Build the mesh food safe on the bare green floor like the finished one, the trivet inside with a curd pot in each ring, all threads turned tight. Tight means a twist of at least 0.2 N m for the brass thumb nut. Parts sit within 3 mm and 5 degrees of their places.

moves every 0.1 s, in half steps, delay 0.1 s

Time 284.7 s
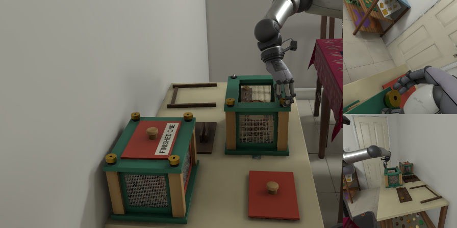C526 R567621506500600500517500402033t513516605i520561605m506562606r492534555e599569591

R502500496500504500500t500505500i500496500m500494500
R502502496500528500500t500505500i500496500m500494500
R500500497501556502500t500504500i500496500m500494500
R503498498501574502500t500499500i500496501m500494500
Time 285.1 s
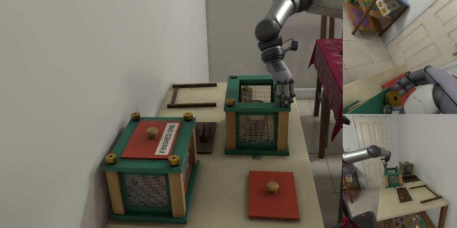C526 R567621506500600500513500401022t513521605i520557605m505555606r492534555e599568591

R503498498500580500500t501505499i500499500m500497499e526428505
R503498500500578500500t502515496i499495498m500493496r500500499
R503498500497572500500t504525492i499491497m499489494r500500497
R503498498498568501500t505526490i498490496m499487493e531410458
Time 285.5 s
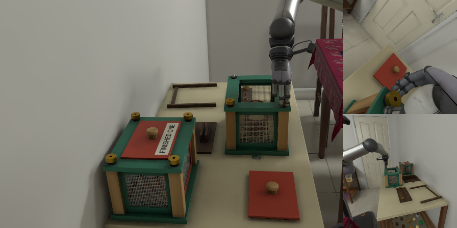C526 R567622506500600501468501405020t511521604i520554605m505554606r492534555e603557592

R503498498500568500500t505518495i499493498m499490496
R500498497500568500500t506519494i498492497m500489495r500500498
R500496497500566500500t507522492i498491497m500488494r500500498e523444444
R500496497498554501500t508525491i498490497m500487494r500500498
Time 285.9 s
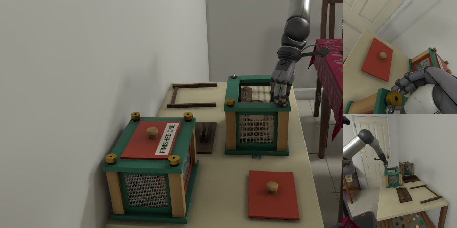C526 R567622506500600501434500425018t509523604i520554605m505554606r492534552e609542584

R502496499498540501500r500500498
R502498499498530501500t509524491r500500498
R502498499500494500500t510524491m498486494r500501498
hold
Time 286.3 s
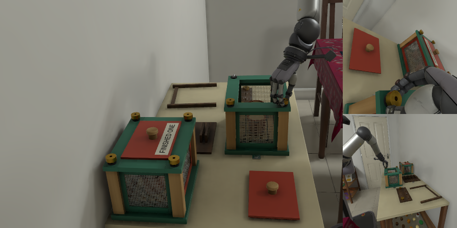C526 R567622506500600500416500445018t509523604i520553605m506554606r492534549e610537578

hold
hold
Rt509524491i498490496r500501499
Rt507517495i498493498m500491496
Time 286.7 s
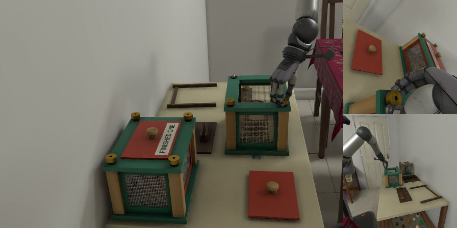C526 R567622506500600500420500439017t511523604i520554605m504553606r492535548e610538579

Rt502505499i500498499m500497499r499500500
Rt500499500i500501500m500501500r500499501
Rt500498500i500502500m500502500
Rt501497500i500503500m500503500
R502500499t501496500i500504500m500505500
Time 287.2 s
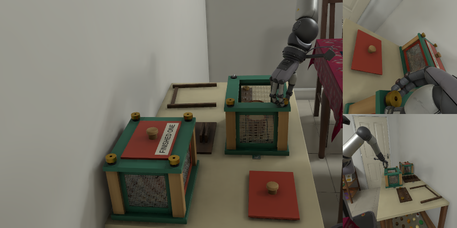C526 R567621506500600500420500440022t510521604i520556605m504556606r492535548e610538579

Rt501495500i500505500m500506500r500499503
Rt501497500r500499505
Rt501499500m501502499r500499505
Rt501500500r500500504
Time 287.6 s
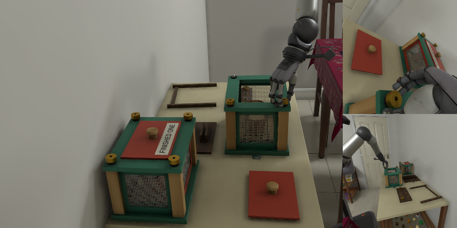C526 R567622506500600500420500440032t511517604i520561605m505562606r492534553e610538579

hold
Rr500500502
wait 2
R502498499t501501500
R502496499t501507499i499497500m500497500r500500499
Rt501503500i500497500r500501500
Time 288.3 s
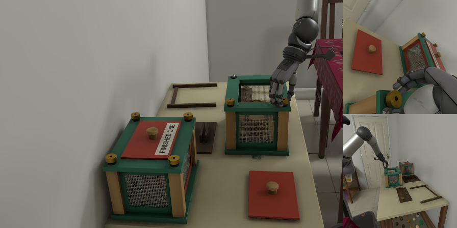C526 R567622506500600500420500440032t512517604i520561605m505561605r492534556e610538579

Rt500504500i500496500m500496500
Rt500503500i500496500m500496500
Rt500503500i500496500m500496500
Rt500498500i500496500m500496500r500499500
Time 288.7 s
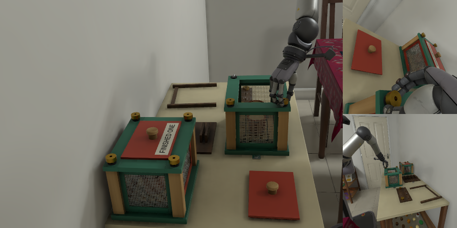C526 R567621506500600500420500440022t513521604i520555605m505556605r492534556e611538579

Rt500501500i500499500m500499500
Rt501514497i499494499m500495498r500500499
Rt502526491i498488496m499489495r500500497
Rt504532486i498484494m499485493
Rt504530487r500500498
Rt504531486i497483493m500484493r500500498
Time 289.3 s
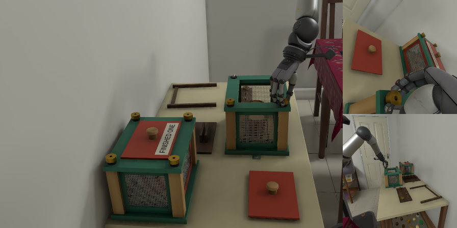C526 R567621506500600500420500440017t512524604i520554605m504554605r492534553e611538579

R500498497500502500500i497484494r500500498
R500498497500514500500r500500498
R500498497500528500500
R500498497500540500500r500500498
R500498497500546500500
